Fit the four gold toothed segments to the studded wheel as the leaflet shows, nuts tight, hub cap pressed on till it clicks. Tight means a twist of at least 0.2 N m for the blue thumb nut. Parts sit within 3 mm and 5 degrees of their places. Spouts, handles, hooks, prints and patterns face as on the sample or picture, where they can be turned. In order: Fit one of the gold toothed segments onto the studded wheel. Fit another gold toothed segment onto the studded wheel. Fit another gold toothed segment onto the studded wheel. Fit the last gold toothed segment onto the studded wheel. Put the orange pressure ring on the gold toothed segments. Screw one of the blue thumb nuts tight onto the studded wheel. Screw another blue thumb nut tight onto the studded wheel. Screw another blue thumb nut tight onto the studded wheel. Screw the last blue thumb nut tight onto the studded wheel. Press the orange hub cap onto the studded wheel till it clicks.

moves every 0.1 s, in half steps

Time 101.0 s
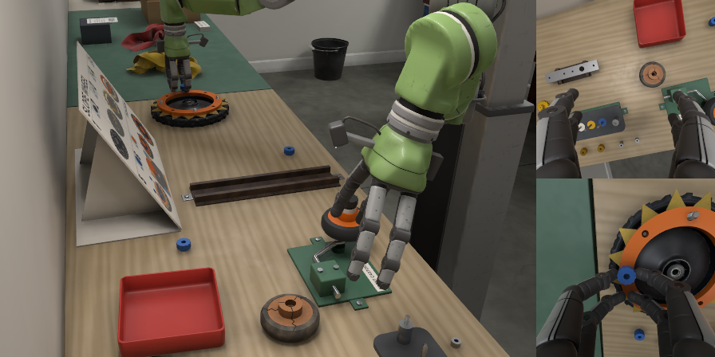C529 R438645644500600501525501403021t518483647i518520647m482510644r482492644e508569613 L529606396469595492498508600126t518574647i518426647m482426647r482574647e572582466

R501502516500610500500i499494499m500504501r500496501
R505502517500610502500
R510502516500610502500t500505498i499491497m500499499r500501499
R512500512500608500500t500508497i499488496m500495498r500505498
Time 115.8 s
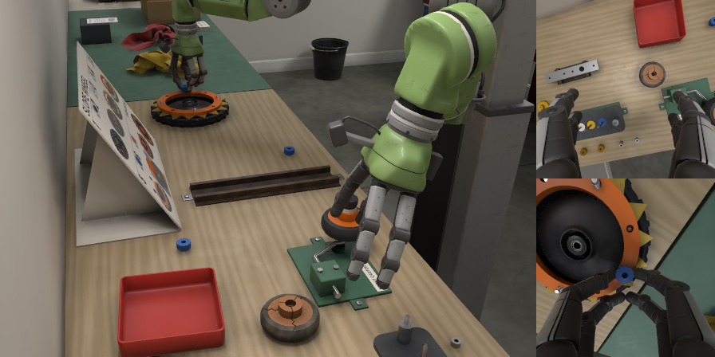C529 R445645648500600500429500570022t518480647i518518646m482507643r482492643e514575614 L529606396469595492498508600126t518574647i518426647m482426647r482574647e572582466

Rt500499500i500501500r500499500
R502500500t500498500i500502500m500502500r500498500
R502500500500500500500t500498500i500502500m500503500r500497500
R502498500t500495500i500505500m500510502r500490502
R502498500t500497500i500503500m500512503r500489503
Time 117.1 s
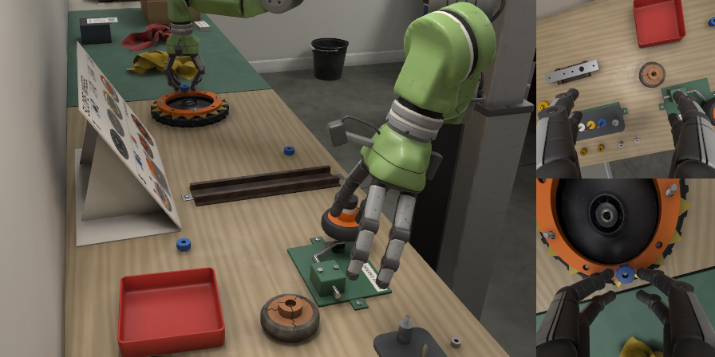C529 R441645649500600500401500489031t519477646i518523647m482523646r482477647e510572615 L529606396469595492498508600126t518574647i518426647m482426647r482574647e572582466

R486498496500400500500
R489498492498400500500
R489498490498398500500
R492498487500398500500
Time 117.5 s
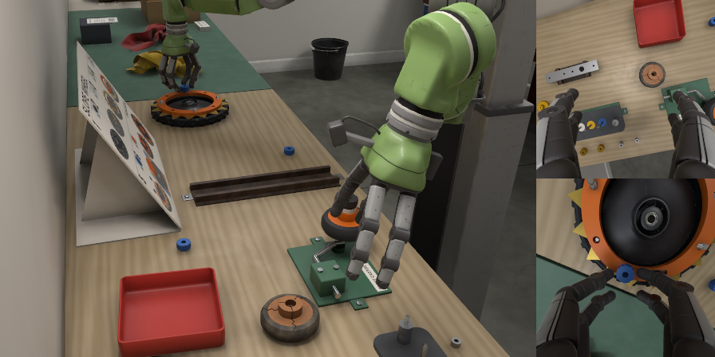C529 R439645648501600500428500430031t519477646i518523647m482524646r482477647e507570615 L529606396469595492498508600126t518574647i518426647m482426647r482574647e572582466

R496498485500398500500
R500500486500398500500
R500498486500398500500
R502498484500400500500
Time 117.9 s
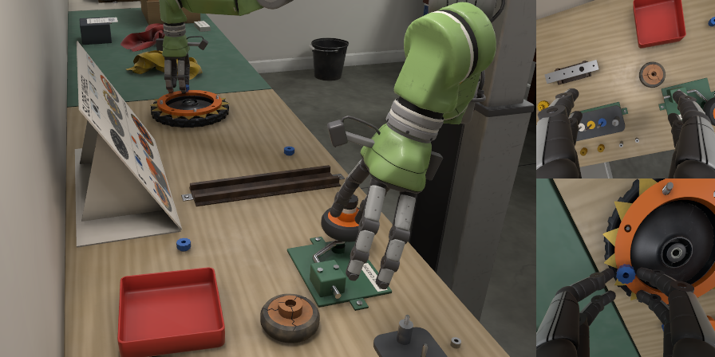C529 R438645645501600500497500400031t519477646i518523647m482524646r482477647e507569614 L529606396469595492498508600126t518574647i518426647m482426647r482574647e572582466

R506498485500398500500
R510498487500398500500
R512500488498400500500
R514498490498398500500
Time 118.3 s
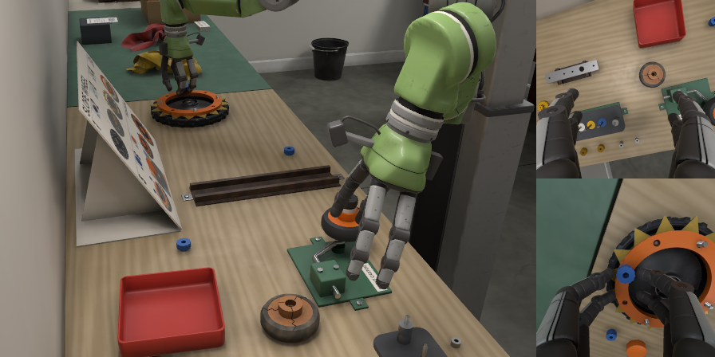C529 R439645641501600500573500432031t519477646i518523647m482524646r482477647e509571612 L529606396469595492498508600126t518574647i518426647m482426647r482574647e572582466

R515498494500398500500
R517500497500400500500
R516500499500400500500
R518498501500398500500
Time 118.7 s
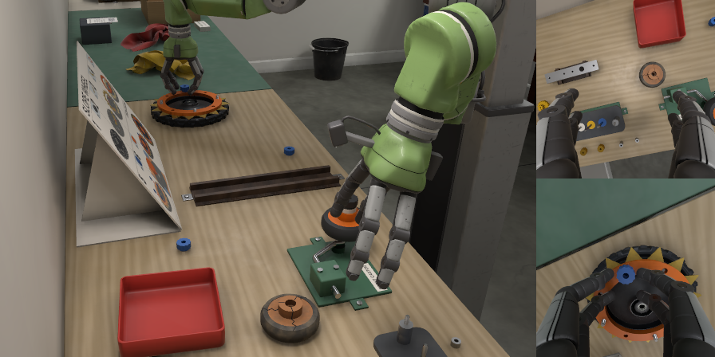C529 R442645640500600500600500502031t519477646i518523647m482524646r482477647e512572611 L529606396469595492498508600126t518574647i518426647m482426647r482574647e572582466

R517498505500398500500
R517500507498398500500
R515500510498400500500
R512498512500400500500t500503500i500496500m500497500r500504500
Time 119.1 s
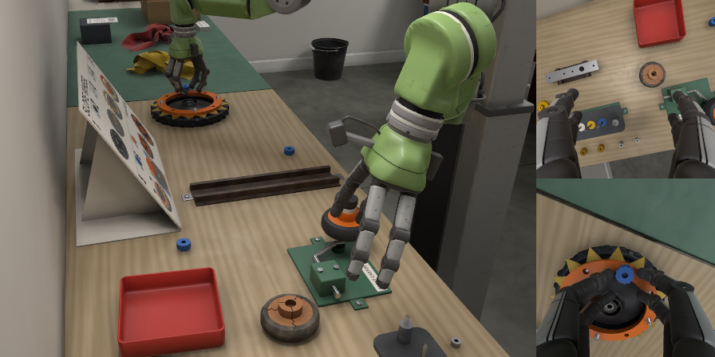C529 R445645641500600500571500570031t519477646i518523647m482524646r482477647e515572611 L529606396469595492498508600126t518574647i518426647m482426647r482574647e572582466

R508498513500398500500t500504500i500495500m500496500r500505500
R508500511500410500500t500504500i500495500m500496500r500505500
R505498509500448500500t500504500i500495500m500496500r500505500
R504500503t500499500i500499500m500496500
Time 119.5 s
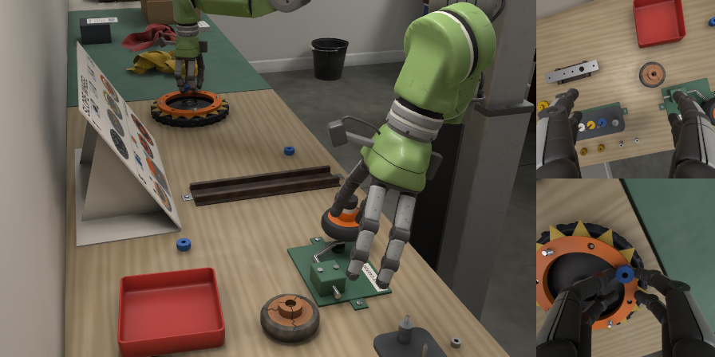C529 R447645644500600500518500598023t519480647i518519647m482520646r482482647e516571611 L529606396469595492498508600126t518574647i518426647m482426647r482574647e572582466

Rt500507498i500490497m500491497r500510497
Rt500516494i500477490m500479491r500521490
R500498498500514500500t500525488i500466481m500469483r500531482
R497498493500554500500m500476487r500524486
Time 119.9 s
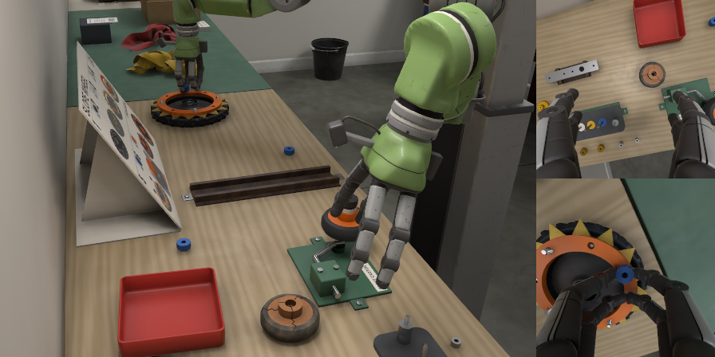C529 R446645644501600500522500598019t519482646i518517646m482506642r482495641e515571611 L529606396469595492498508600126t518574647i518426647m482426647r482574647e572582466

R494498487500590500500t500524489i500467483m500481490r500519490
R492498487502604502500t500523490
R489498490502608502500i500468484m500482491r500518491
R487498492500608500500t500521491i500469485m500483491r500517491
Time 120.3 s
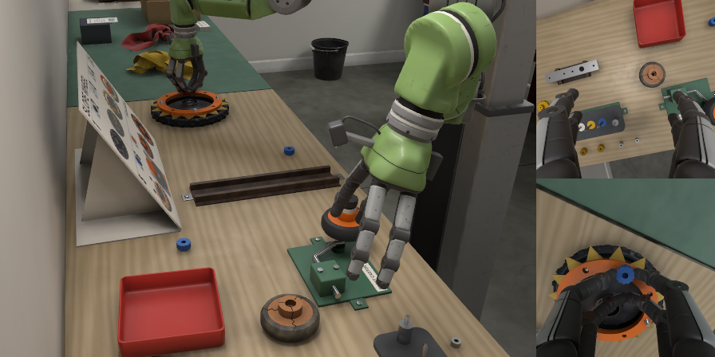C529 R445645641500600500581500558019t519482646i518517646m482506642r482496642e515572610 L529606396469595492498508600126t518574647i518426647m482426647r482574647e572582466

R485498496500608500500t500520491i500470486m500485492r500515492
R486498500500608500500t500518492i500472487m500486493r500513493
R486498502500606502500t500517493i500474488m500488494r500511494
R485498506502606502500t500516494i500475489m500489495r500510495
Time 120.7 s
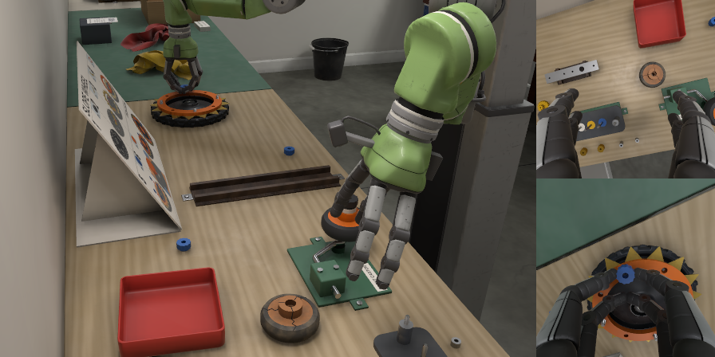C529 R441645640500600500598500482019t518483646i518518646m482506642r482496642e512572611 L529606396469595492498508600126t518574647i518426647m482426647r482574647e572582466

R487498508502608500500i500476490m500490496
R488498510500608500500t500515494m500491496r500509496
R490498513500608500500t500514494i500478491m500492496r500507496
R494498515500608500500t500513495i500480492m500494497r500506497
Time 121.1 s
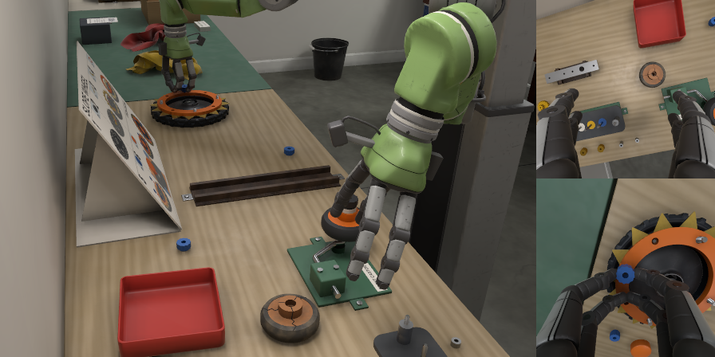C529 R438645642501600500555500416019t518482646i518518647m482507643r482495642e508570613 L529606396469595492498508600126t518574647i518426647m482426647r482574647e572582466

R495498517500608502500t500512496i500481493m500495498r500505498
R499498518502606502500t500511496i500482493r500504498
R503498517502606500500m500496498
R505500517500608500500t500510496i500483494m500497499r500503499
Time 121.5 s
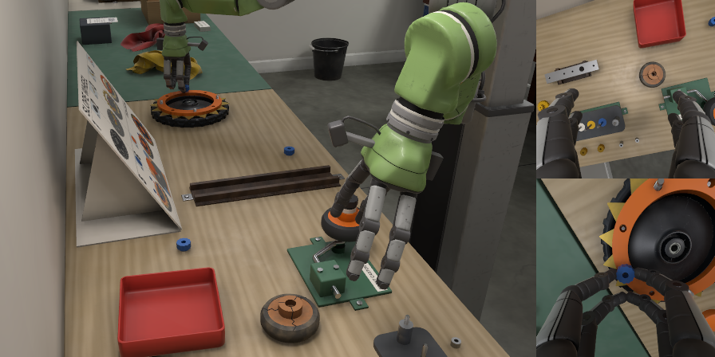C529 R438645645500600500478500403020t518482646i518518647m482507643r482495643e507570614 L529606396469595492498508600126t518574647i518426647m482426647r482574647e572582466

R510500516500608500500i500484494m500498499r500502499
R512498514500608500500
R514500512500606500500t500509497i499485495r500502499
R517500509500608500500
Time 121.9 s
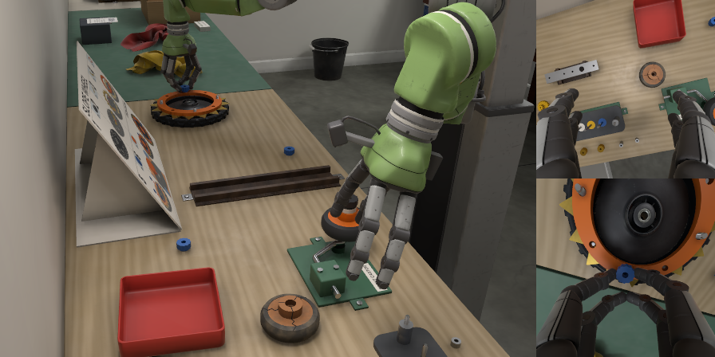C529 R439645648500600500419500441020t518482646i518518647m482507643r482494643e508571615 L529606396469595492498508600126t518574647i518426647m482426647r482574647e572582466

R517498505502608500500i499484494r500503499
R518498503502606500500t500510496i499485494
R518500499500606500500m500498499r500502499
R517500497500608500500i499486495
